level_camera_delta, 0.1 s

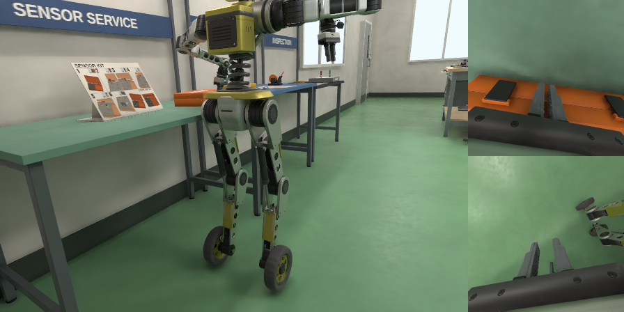R 477 -33 1507, 10 99 -13, -81 0 -58, 25. L -107 150 1927, -22 97 10, -41 0 -91, 8. Base. Camera 1011, -1 28 96, 100 5 0

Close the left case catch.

R500500500500500500500 L523478503500500501508 B500500500
